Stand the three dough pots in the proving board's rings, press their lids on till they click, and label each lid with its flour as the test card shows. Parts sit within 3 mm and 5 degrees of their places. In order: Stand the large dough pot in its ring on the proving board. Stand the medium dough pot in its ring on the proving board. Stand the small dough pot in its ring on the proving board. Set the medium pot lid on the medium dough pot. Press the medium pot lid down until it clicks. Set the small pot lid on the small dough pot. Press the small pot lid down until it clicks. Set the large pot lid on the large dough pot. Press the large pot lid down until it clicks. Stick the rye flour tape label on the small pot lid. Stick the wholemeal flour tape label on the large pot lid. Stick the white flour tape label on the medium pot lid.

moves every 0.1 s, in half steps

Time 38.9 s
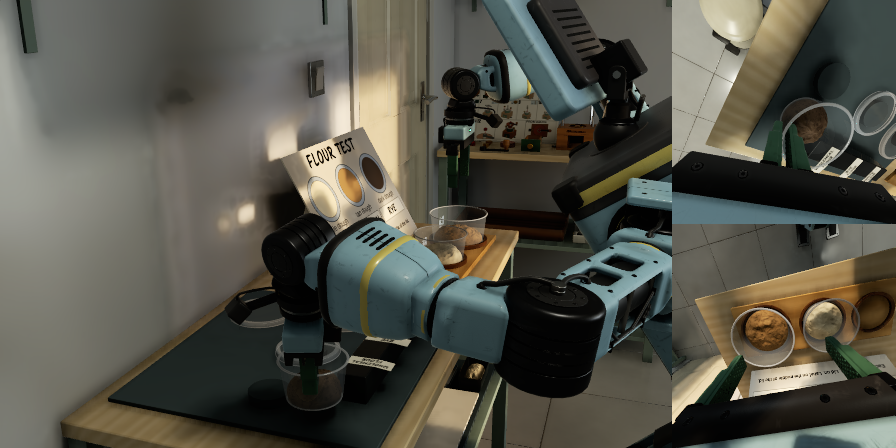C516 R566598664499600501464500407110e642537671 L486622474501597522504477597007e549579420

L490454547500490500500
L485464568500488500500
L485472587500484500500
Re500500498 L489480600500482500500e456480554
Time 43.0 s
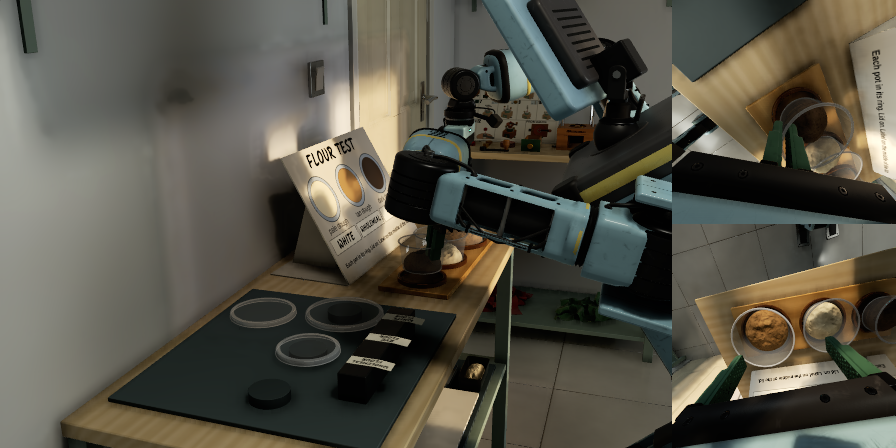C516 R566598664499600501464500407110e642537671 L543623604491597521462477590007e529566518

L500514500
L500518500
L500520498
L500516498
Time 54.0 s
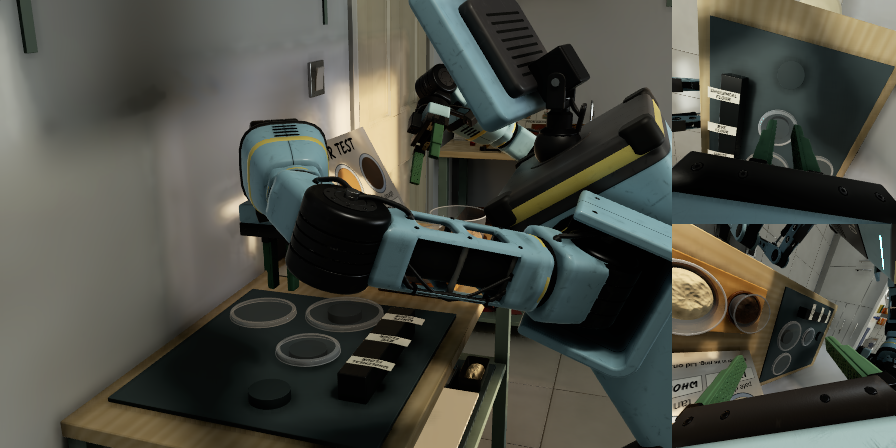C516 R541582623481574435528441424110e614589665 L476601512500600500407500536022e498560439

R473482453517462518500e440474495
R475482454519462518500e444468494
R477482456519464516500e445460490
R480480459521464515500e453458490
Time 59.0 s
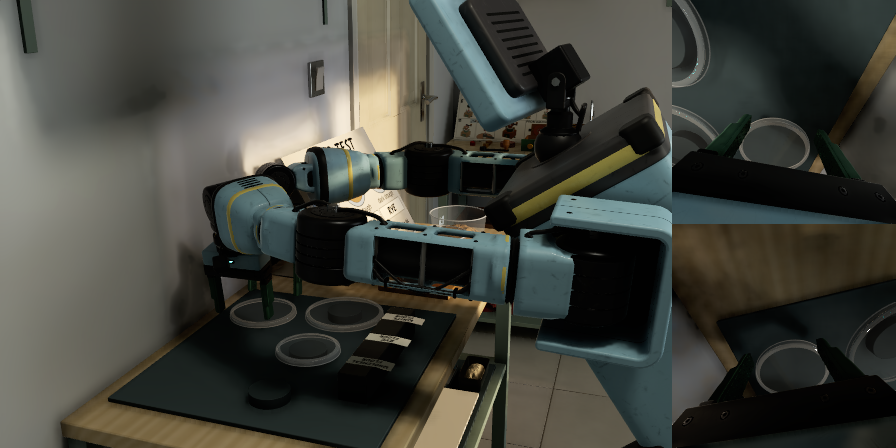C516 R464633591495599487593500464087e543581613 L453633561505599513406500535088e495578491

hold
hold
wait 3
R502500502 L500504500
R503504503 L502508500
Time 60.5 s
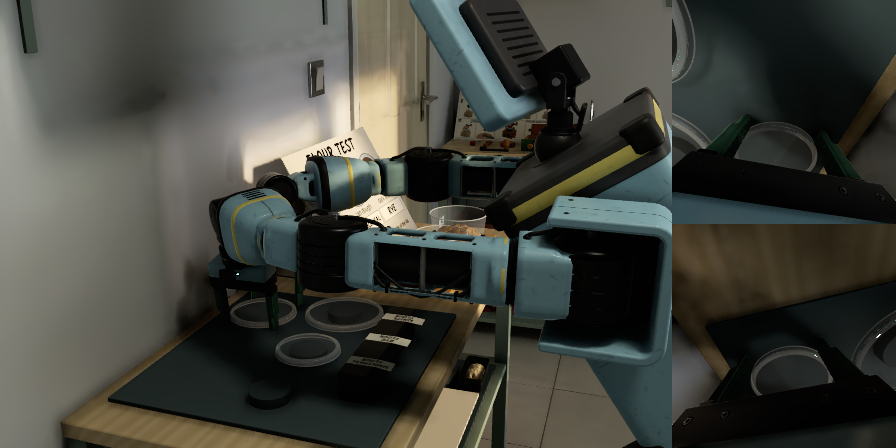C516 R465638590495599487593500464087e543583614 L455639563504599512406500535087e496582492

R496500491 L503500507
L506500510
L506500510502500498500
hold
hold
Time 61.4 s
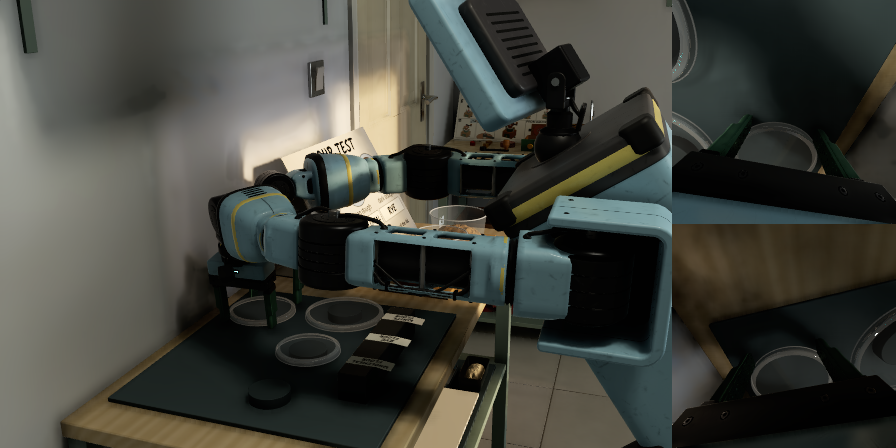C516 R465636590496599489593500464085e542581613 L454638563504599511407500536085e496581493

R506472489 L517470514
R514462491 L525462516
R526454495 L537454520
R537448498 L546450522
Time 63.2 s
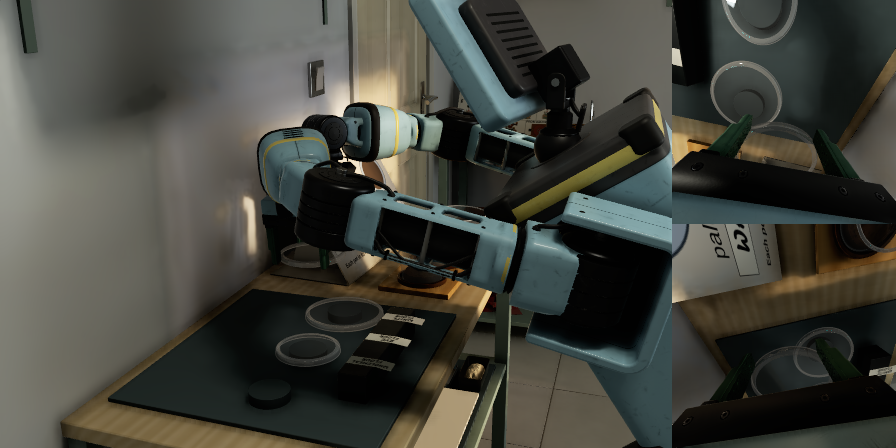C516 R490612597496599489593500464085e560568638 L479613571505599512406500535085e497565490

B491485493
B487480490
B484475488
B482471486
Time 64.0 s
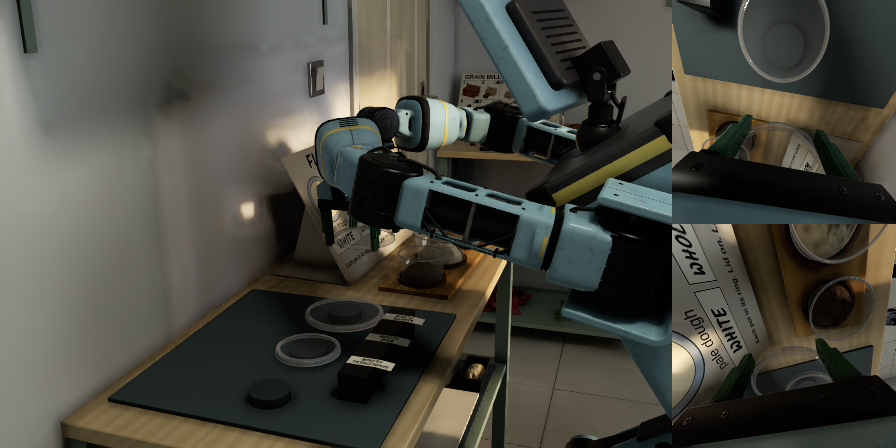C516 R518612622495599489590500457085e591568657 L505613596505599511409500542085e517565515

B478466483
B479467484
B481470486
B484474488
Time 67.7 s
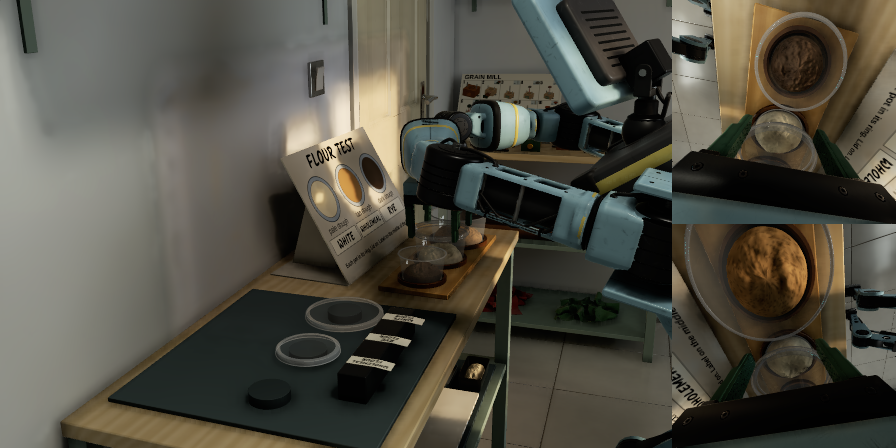C516 R559620656495599489591500459085e635573683 L547622631505599510408500540085e544569547

R496508489 L508510510
R496510489 L508510510505502497500
L508506510
hold
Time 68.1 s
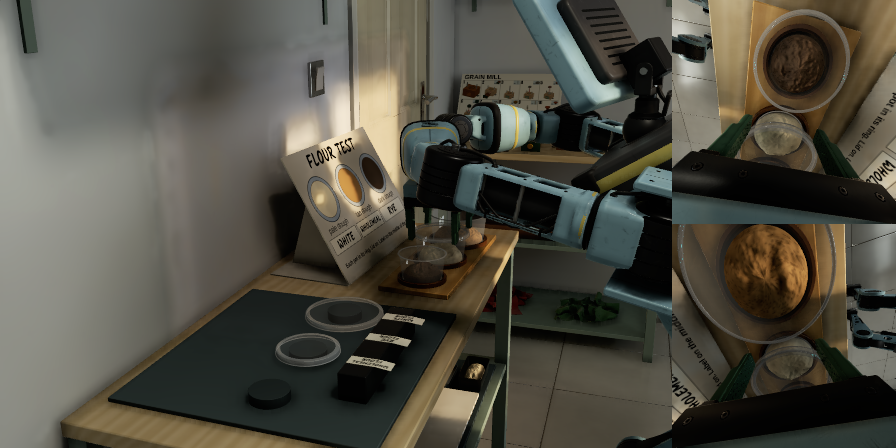C516 R559622656495599489591500458085e635574683 L547623631505599511409500541085e544569547

hold
R496500491496500501511 L508504508504500499511
R497500493 L507502506
R500500502 L502502498
R504498511 L496498491
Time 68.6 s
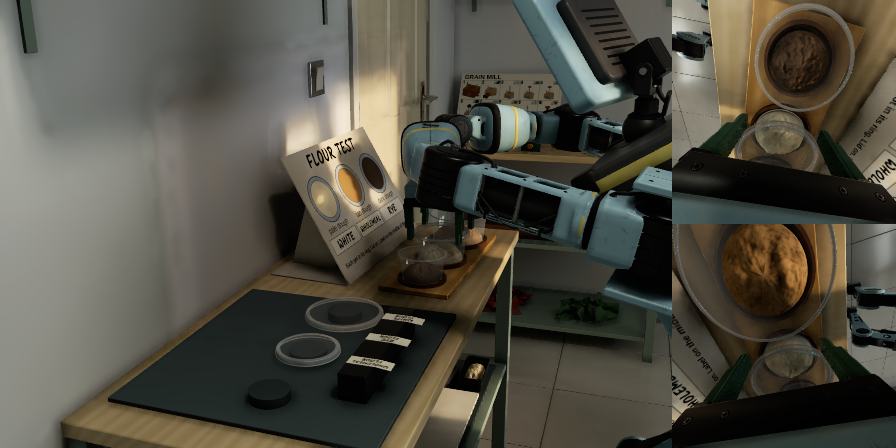C516 R559622656495599487591500458096e635574683 L548623631505599513409500541096e543569547

R504492509 L494494490
R505486505 L495488495
R502482500 L496484499
R498484498 L497484503
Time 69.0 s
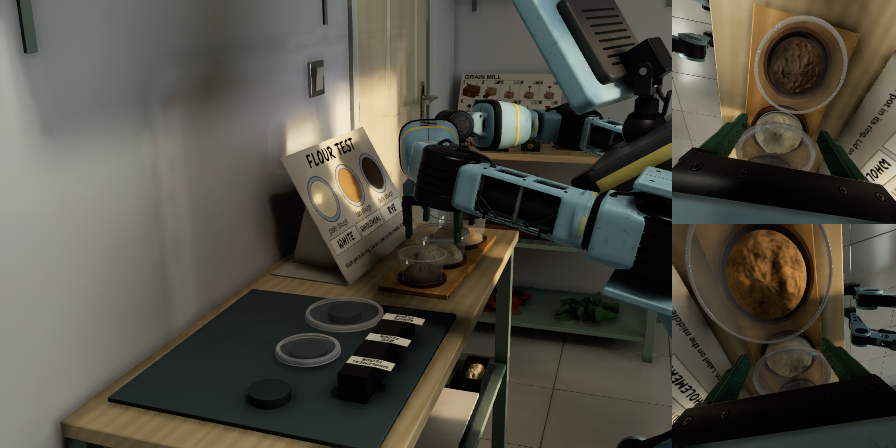C516 R559619657494599487591500458096e636573684 L547621630505599513409500541096e542568545

R497488493 L501490506500502500500
R496494491 L504496509
R496500491 L504500509
R497502493 L503502507
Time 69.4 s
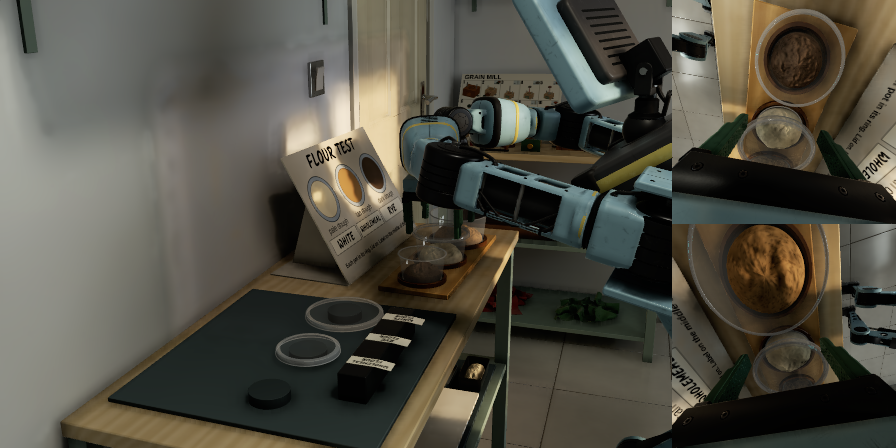C516 R559618655494599487591500458096e635572683 L547620631506599513409500541096e544568547

L501502504
L500500502
hold
R498500500500500500462 L500500500500500500462
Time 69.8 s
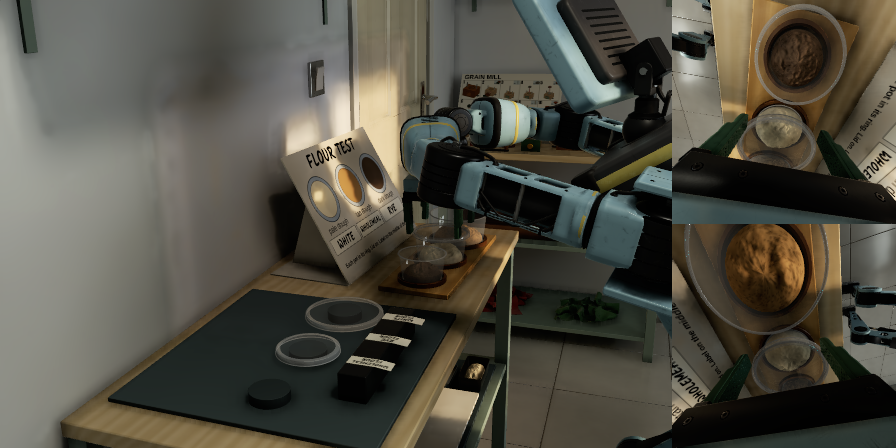C516 R559618655494599487591500458096e635573683 L547620632506599513409500541096e544568547

hold
R500500500
hold
hold
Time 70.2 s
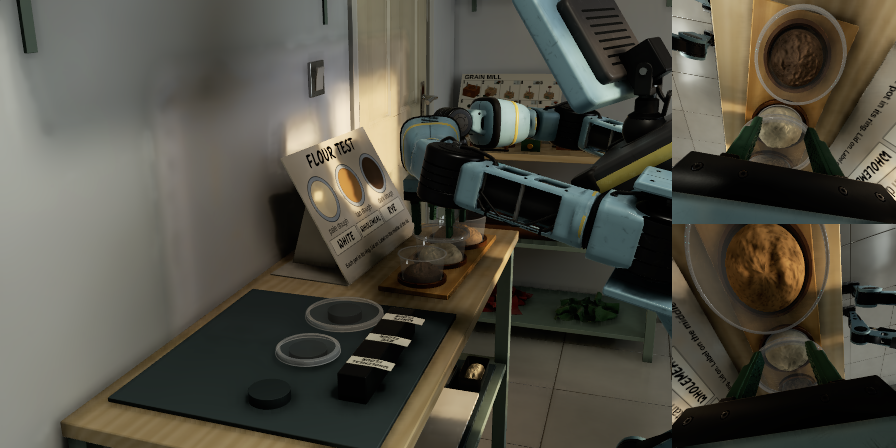C516 R558618655494599487591500458058e635573683 L547620632506599513409500541058e544568547

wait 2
R500502500
R500504500 L500504500
R500508500 L500508500
R500510500 L498512500
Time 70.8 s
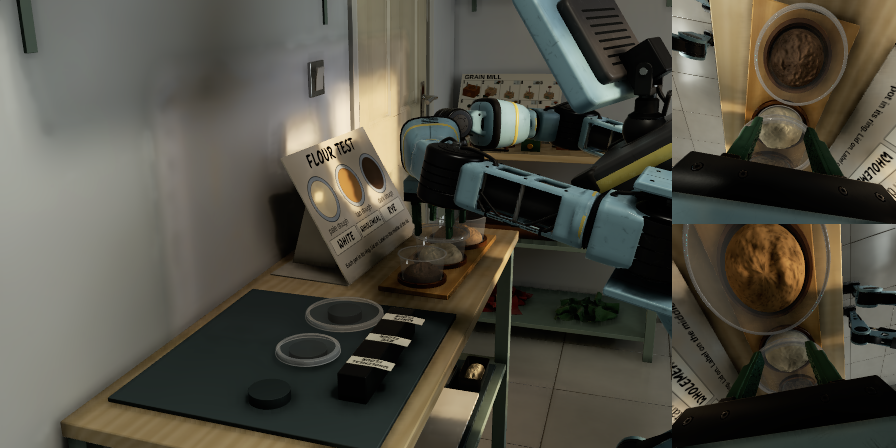C516 R558619655494599487591500458058e635573683 L547621632506599513409500541058e544569547

R500512500 L498512500
R500512500 L500514500
R500512500 L500516500
hold
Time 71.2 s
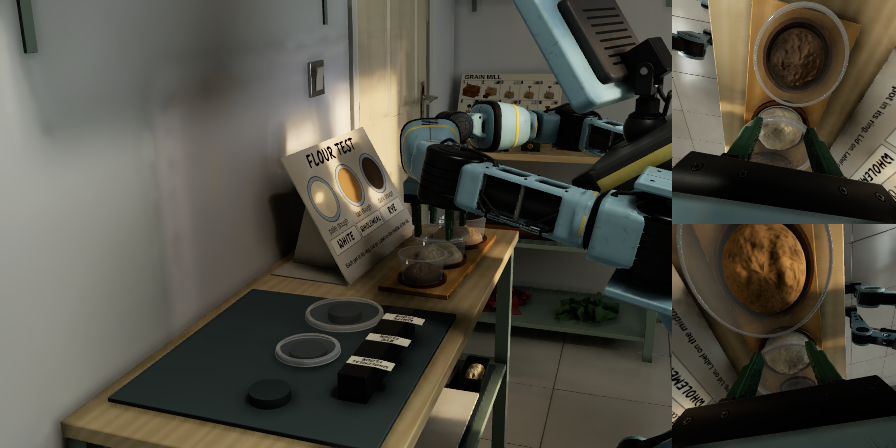C516 R558620655494599487591500458058e635574683 L547621632506599513409500541058e544569547

L500516500
R500508500
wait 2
R500502500 L500510500
R500494500 L500502500
R500476500 L500484500
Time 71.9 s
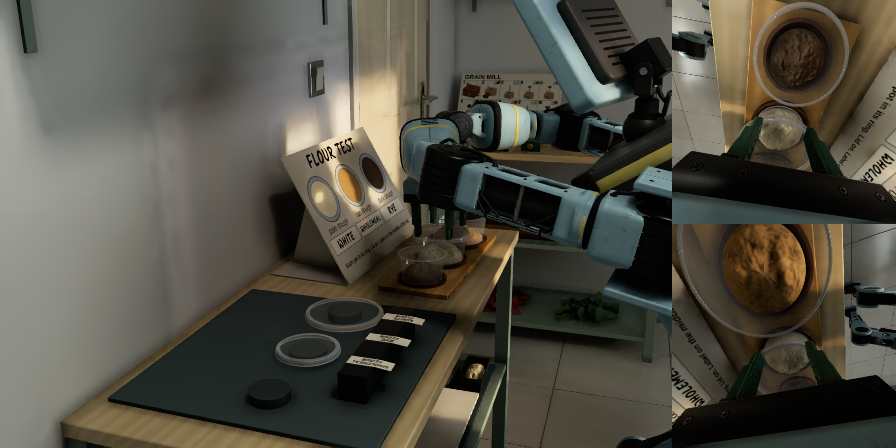C516 R558619655494599487591500458058e635574683 L547621632506599513409500541058e544569547

R500458500e499474496 L500466500e502494500
R500452500 L500452500e507474504
R498454500 L500456500
R500466500 L500466500
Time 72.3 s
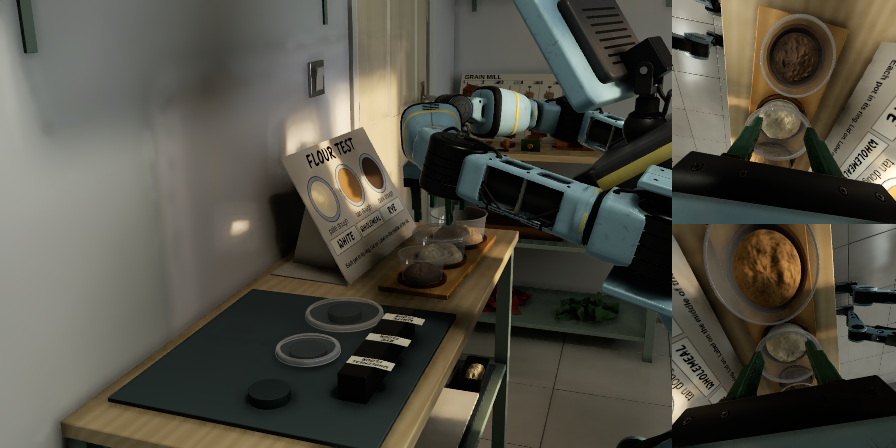C516 R558609654494599487591500458058e635569682 L547612632506599513409500541058e545564548

R500480502 L500480500
R500492502 L498490500
hold
L500500500
hold
B500500501
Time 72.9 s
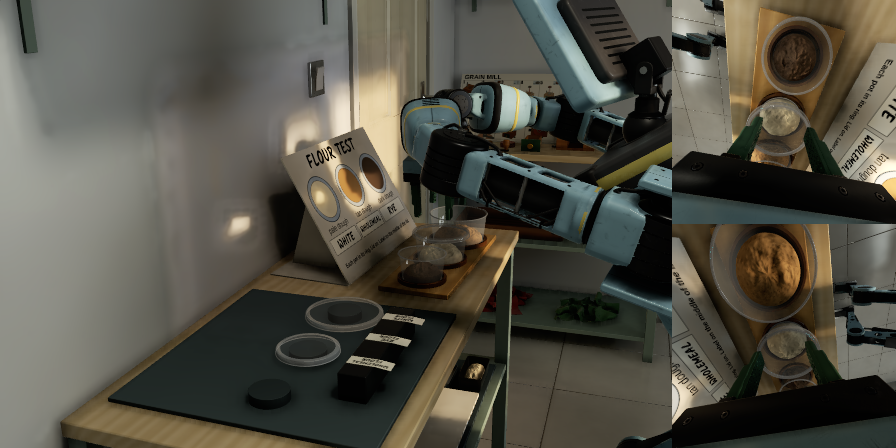C516 R558608655494599487591500458058e634568682 L547610632506599513409500541058e545563548

B503502508
B507505522
B512509539
B516512553
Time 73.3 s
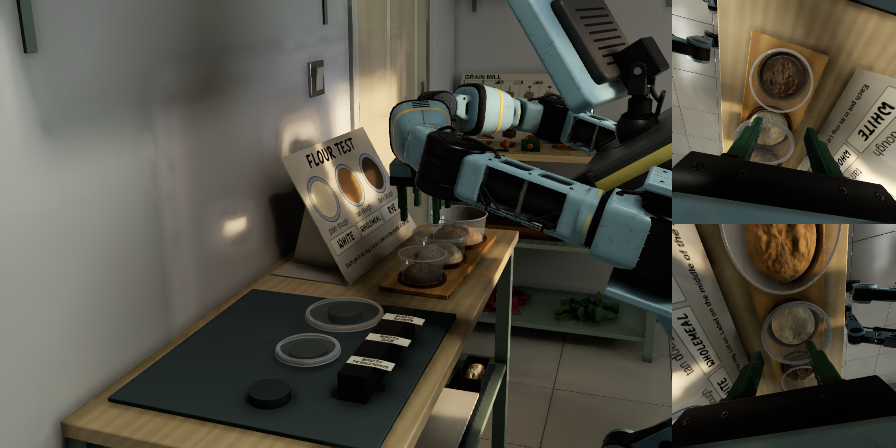C516 R546608646495599486594500466058e623568680 L536610622504599513406500534058e542563540

R497500497 B519515563
B520516569
B521517571
B520516570
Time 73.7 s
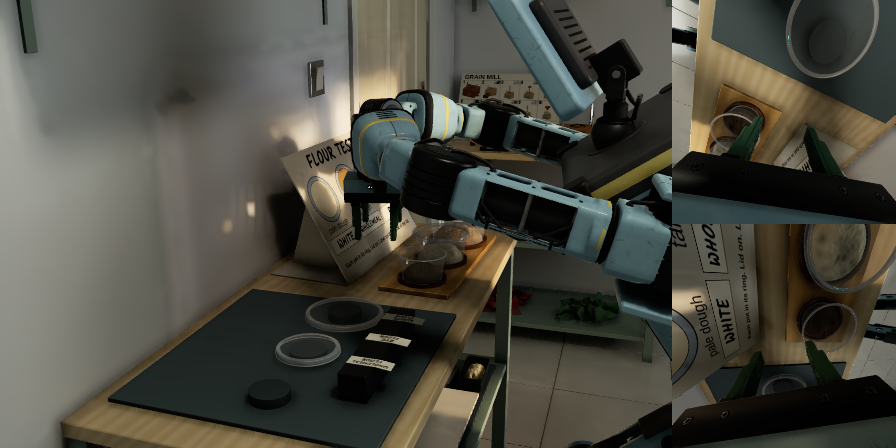C516 R516608618498599486599500486058e586568667 L512610593502599514401500514058e535563515

B519515564
B516513554
B513510542
B508506527
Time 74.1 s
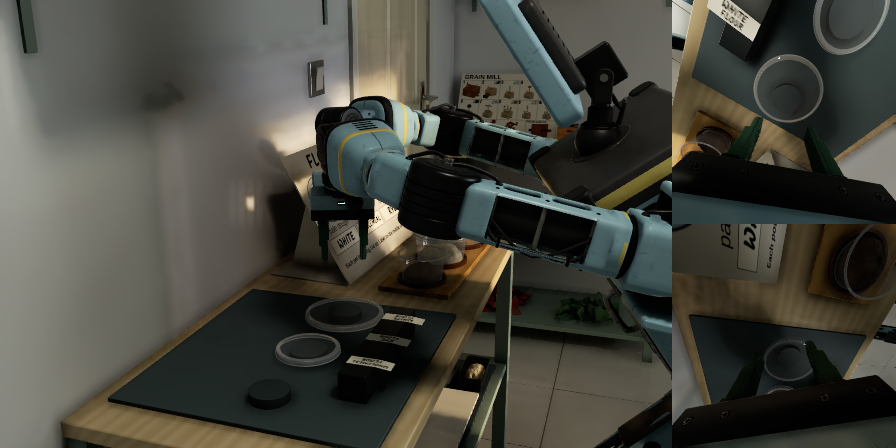C516 R499608594501599486600499501058e558568652 L498610568500599514400500499058e532563493

B503502512
hold
hold
hold
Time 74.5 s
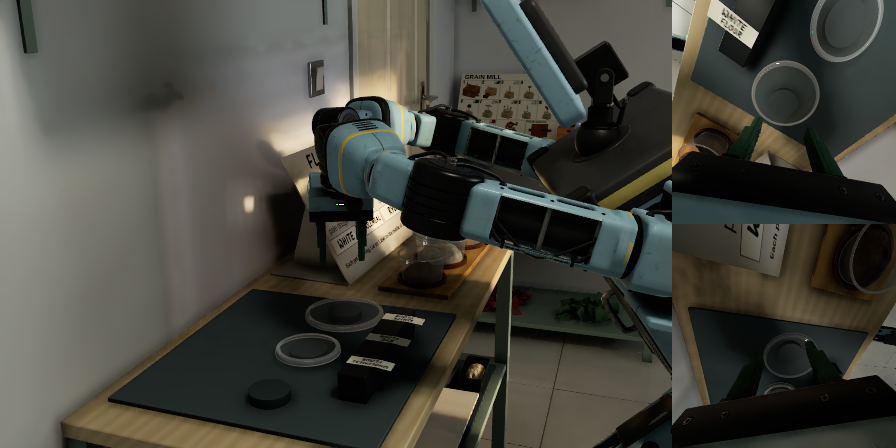C516 R498608593501599486600500502058e555568650 L498610567499599514400500498058e533563490

hold
R498502491500502500500 L496502491500502500500
R496504481500504500513 L492504480500504500513
R492510461500508500500 L484508462500508500500
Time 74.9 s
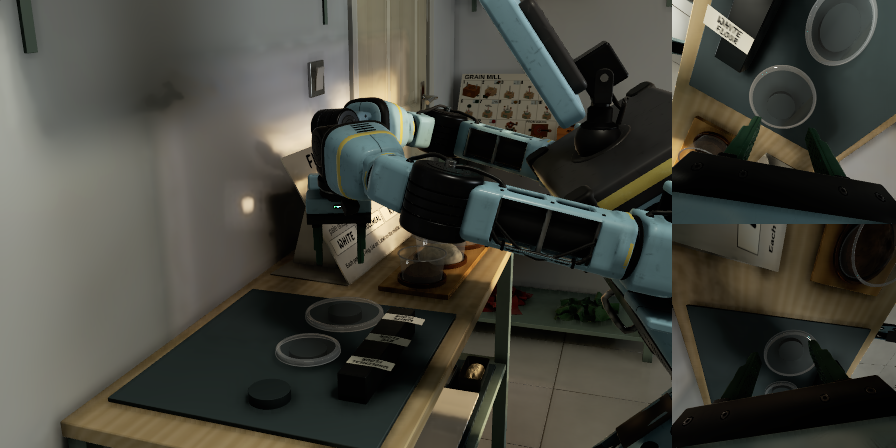C516 R497608590500599486600500500071e554568649 L497611564500599514400500500069e532563489

R488514442500512500516 L477510444500512500520
R484518425500516500500 L469514426500516500500
R480520412500520500500e463498435 L464516412500520500500
R480522406502522500500e465494427 L461516408500522500500
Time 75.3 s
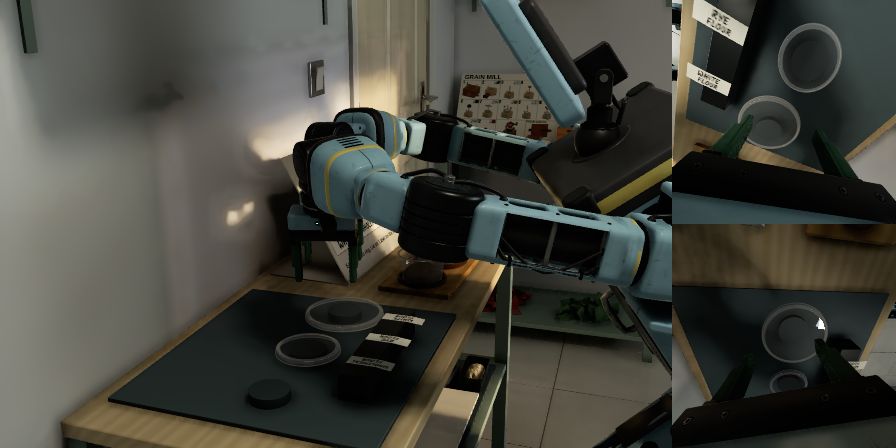C516 R494612573499599486599499487082e547568638 L490614547501599514401500513082e531566477

R480520406500520500500 L461516408500522500500
R480522406500520500500 L463518408500520500500
R479522407500522500500 L463518408498520500500
R482526414500518502500 L465520417498518500500
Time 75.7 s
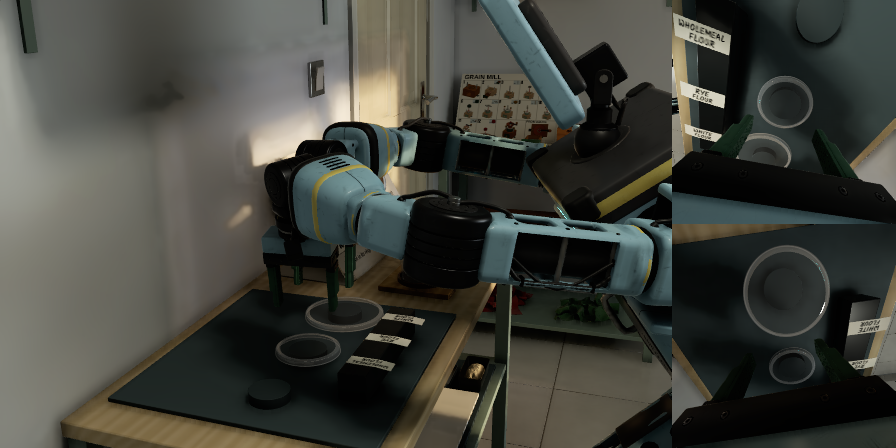C516 R489617553497599487596499472082e541569621 L482617528504599513404500528082e531569464

R485530427500516502500e486506433 L469526428500516500500
R489536446500512500500 L478536448500512500500
R492540463500508500500 L485540466500508500500
R498546483 L493544484
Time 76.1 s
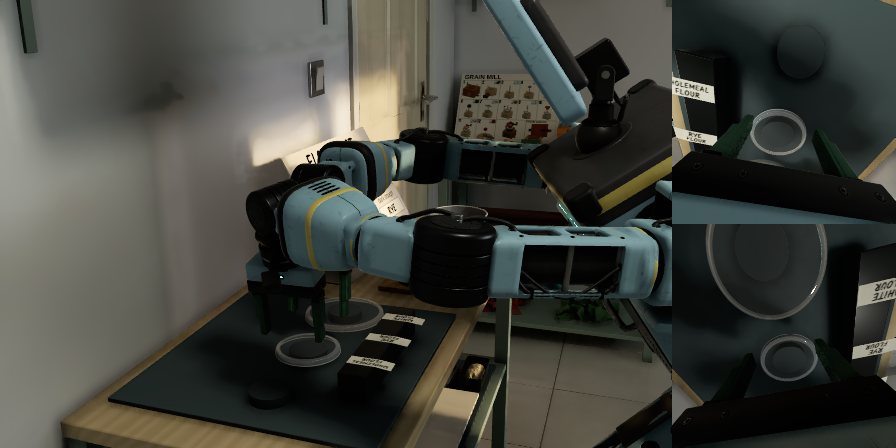C516 R487625542496599488593499464082e539572609 L478625517505599513407500536082e532573458

R497538493 L497536495
R500528500 L502528500
R500516500 L500516500
R500508502 L500508500
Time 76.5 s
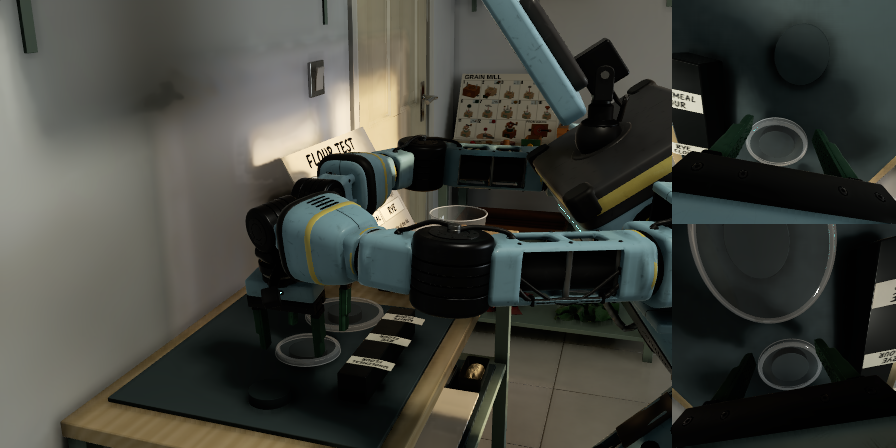C516 R487630542496599487593500464082e538576608 L477630517505599513407500536082e531576457

hold
hold
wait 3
R502500500
hold
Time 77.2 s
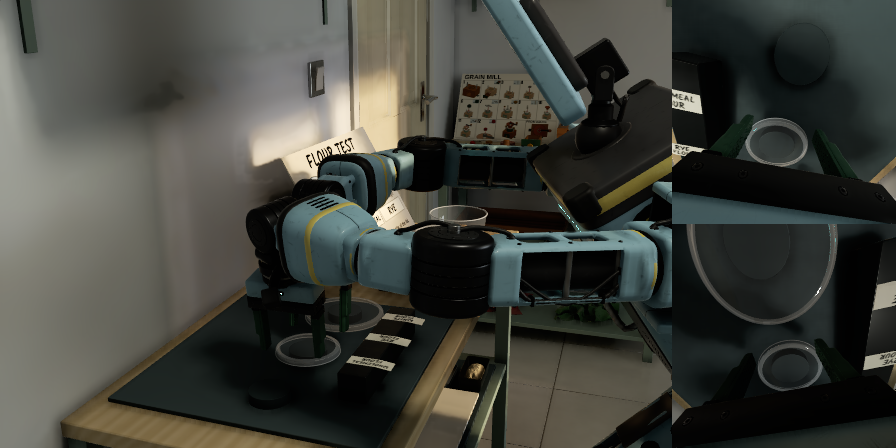C516 R487631542496599487593500464082e538576609 L478631517505599513407500536082e531576457

hold
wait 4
R500502502 L500504500
R500504502 L500508500
R501510504 L502516500
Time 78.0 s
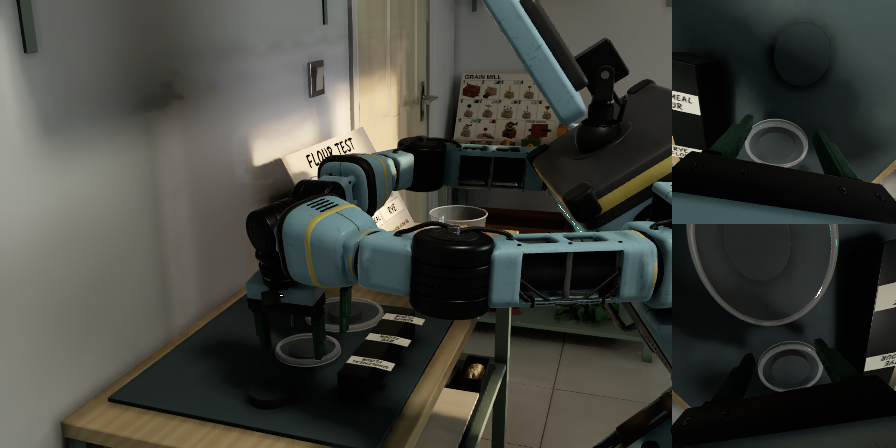C516 R487631543496599487593500464082e538576609 L478632517505599513407500536082e531577457

R502516502 L502522502
R500522502 L502526502
R498524498 L501526504
R499520496 L503520507
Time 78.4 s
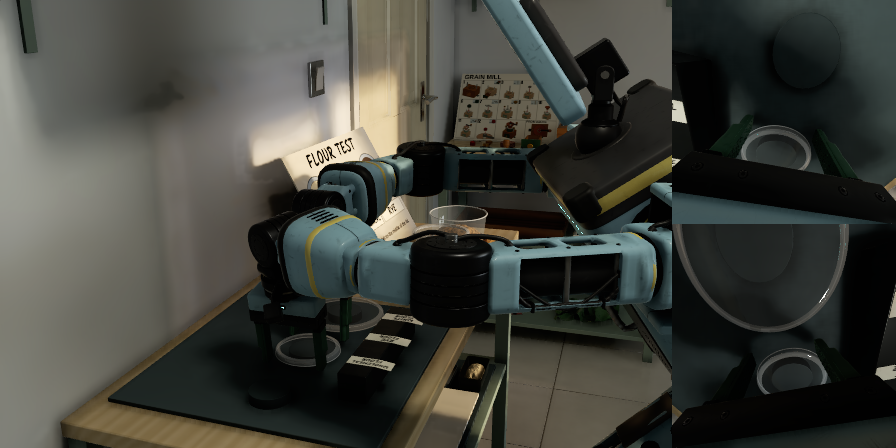C516 R487636543496599487593499464082e538579609 L478637518505599513407500536082e531579457

R498512491 L504512509
R496504489 L504506509
R496502489500500502495 L504502509500500500495
R495500493 L502500509
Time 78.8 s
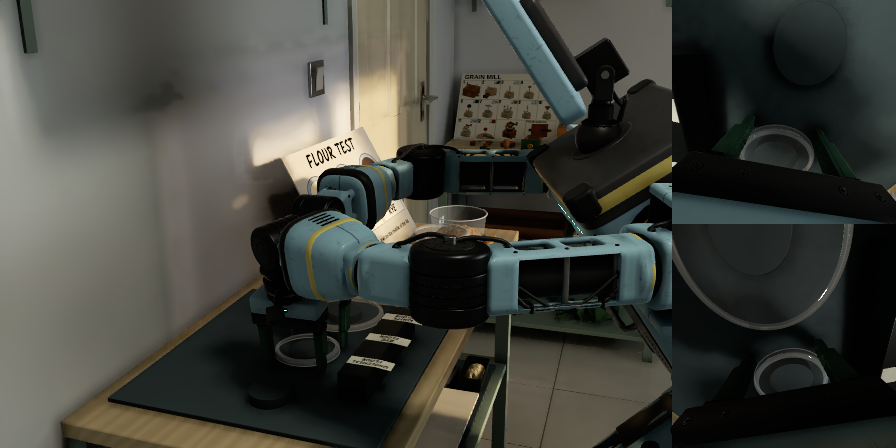C516 R487637541495599488593500464079e538580607 L478638519505599512406500535079e531580458

R496500491
L506500511
hold
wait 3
R498496489 L506496511
